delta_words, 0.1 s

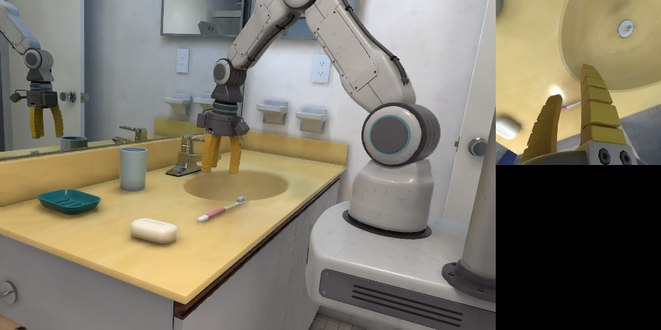R -60 207 923, -5 100 5, 63 0 78, 60. Camera 1022, 2 20 98, 100 -9 0

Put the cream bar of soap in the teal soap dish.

R left 16 up 6 near 54 ccw 3 tipleft 1 open 40
